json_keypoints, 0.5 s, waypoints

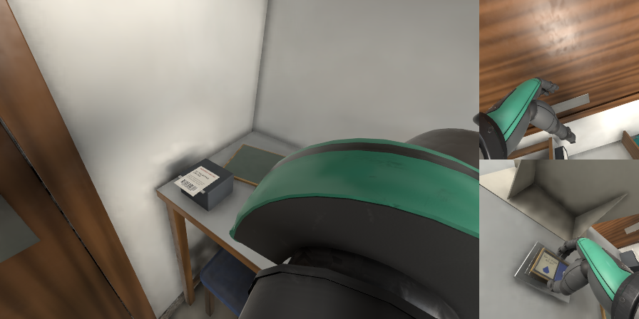R -198 -628 943, 1 0 -100, 21 98 0, 54, tips 15 11 124, 23 80 126, 6 80 125, -10 43 56, -22 42 51. L 346 220 1103, 21 -91 36, -98 -19 8, 96, tips 15 12 123, 21 -106 124, 4 -106 125, -13 -107 122, -28 -104 102. Base. Head -60 33. Camera 83 -77 1351, 37 -73 -58, -86 -50 8
{"right": {"points": [-199.7, -627.6, 1062.5, -205.9, -663.9, 942.4, -190.6, -591.2, 942.6], "thumb": [15.1, 10.7, 124.3], "index": [23.1, 79.7, 125.7], "middle": [6.3, 80.0, 125.4], "ring": [-10.2, 42.7, 56.2], "little": [-21.9, 41.9, 50.8]}, "left": {"points": [320.6, 329.3, 1060.0, 288.9, 209.0, 1107.9, 402.3, 231.4, 1099.0], "thumb": [15.1, 12.0, 123.1], "index": [21.1, -105.7, 124.2], "middle": [4.0, -106.2, 125.3], "ring": [-12.6, -106.9, 121.5], "little": [-28.1, -104.4, 102.2]}, "base": [0.0, 0.0, 0.000], "head": [-1.048, 0.575]}

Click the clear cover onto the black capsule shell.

{"right": {"points": [-199.9, -627.7, 1056.8, -204.5, -656.7, 936.7, -192.3, -598.6, 936.8], "thumb": [17.3, 33.6, 121.5], "index": [22.1, 67.7, 124.3], "middle": [5.9, 68.9, 122.9], "ring": [-10.6, 42.2, 56.0], "little": [-21.3, 41.1, 51.4]}, "left": {"points": [321.3, 329.7, 1060.3, 289.5, 209.5, 1108.1, 403.0, 231.9, 1099.2]}, "base": [0.0, -0.1, 0.001], "head": [-1.045, 0.575]}
